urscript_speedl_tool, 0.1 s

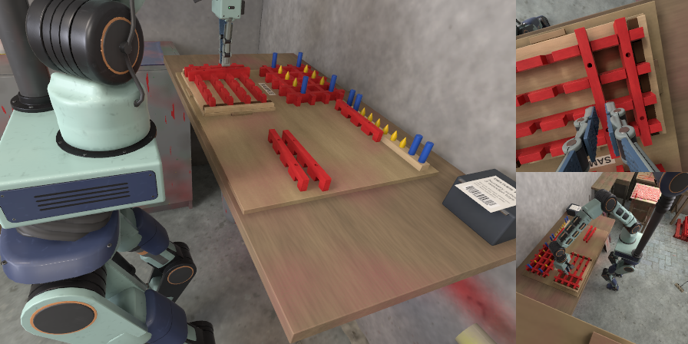R -73 316 1009, 1 100 1, -37 -1 93, 13. Base. Camera 1273, 6 59 80, 100 -10 0

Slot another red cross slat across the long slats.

speedl(in_tool([-0.128, 0.007, 0.008, 0.12, 0.00, -0.01]), a=5)
rq_move(254)
set_base([0.000, 0.000, 0.00])
